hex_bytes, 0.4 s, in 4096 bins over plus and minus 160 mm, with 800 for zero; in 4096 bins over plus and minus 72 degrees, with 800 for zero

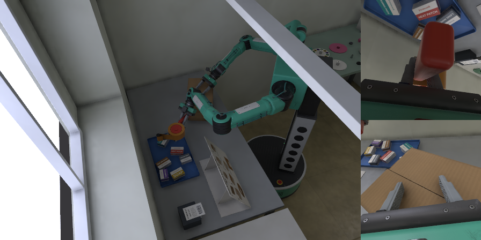R 34 1411 1524, -72 48 -49, -56 1 83, 70. L -107 1377 1185, -45 71 -54, 77 0 -64, 22. Base. Camera 1635, -6 75 66, 100 8 0

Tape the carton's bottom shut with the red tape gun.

7F587D7D77E78038035C67FE802803800800800FF77A283180E
